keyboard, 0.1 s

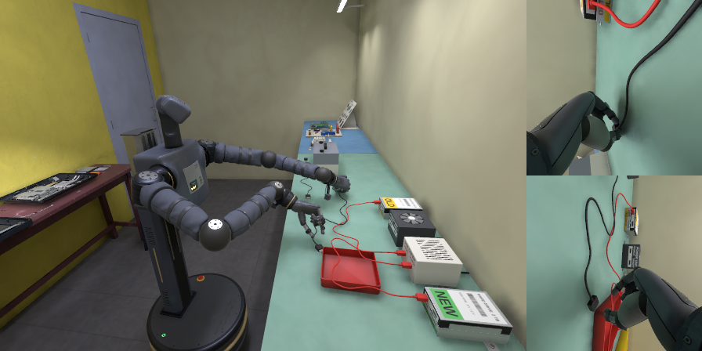R 165 570 826, 29 69 -66, 92 0 40, 17, tips 15 25 125, 15 69 126, 6 44 74, -10 40 66, -22 39 59. L 369 614 1254, 8 70 71, -99 0 11, 2, tips 12 -34 123, 17 -57 124, 7 -45 63, -10 -43 56, -22 -42 51. Base. Camera 627, -2 37 93, 100 6 0

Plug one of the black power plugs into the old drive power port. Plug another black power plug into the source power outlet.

R> d1 r2 x1 L> x2
